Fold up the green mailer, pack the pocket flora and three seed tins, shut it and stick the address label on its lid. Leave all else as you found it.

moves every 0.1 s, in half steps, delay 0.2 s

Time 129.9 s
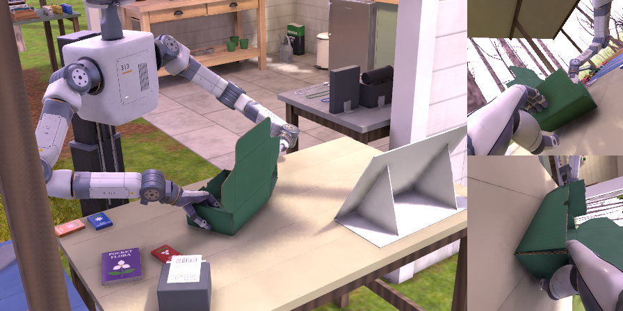C524 R468716616551582474558490581006t512536624i521555624m504558624r487559621l472560610e352665601 L512704687468557425523582553056t515488624i521418626m504418625r487417622l472415609e484673790

L465466437i501501500e492514477
L471468446512500497500e511492493
L475478453523500492500e525478500
L482488461529500486500e536466505
L486498471533502485500
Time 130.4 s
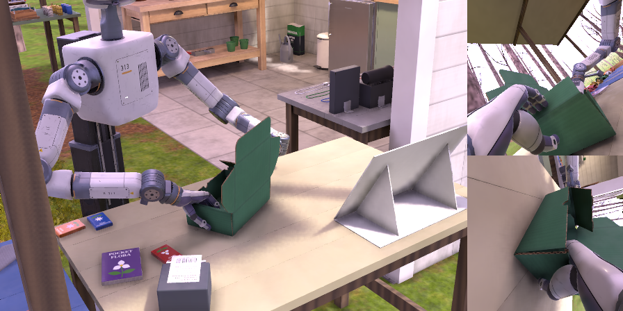C524 R468716616551582474558490581006t512536624i521555624m504558624r487559621l472560609e352665601 L501698670466553422521585549056t515488624i521418626m504418625r488417622l472415609e479681781

L490504478537502484500
L493508481537504484500
L493512483537504484500
L494514485537506484500m500499501
L495516489537506482500
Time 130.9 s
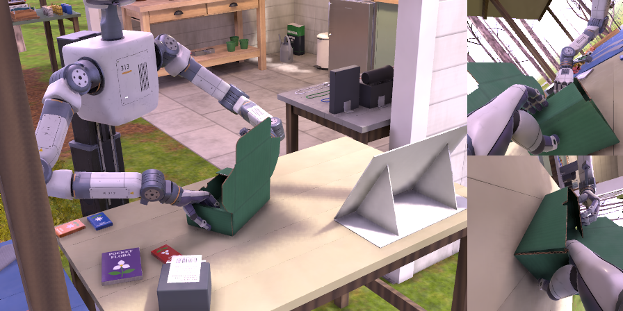C524 R468716616551582474558490581006t512535624i521555624m504558624r487559621l472560609e352665601 L498698663474577442532563571056t515488624i521418626m504418625r488417622l472415609e489671781

Ri500498499 L495516489535506483500
L495520489535504483500m500501500
L495522489535504483500i499500500e529456459
L496520491531504484500
L498516492526502487500
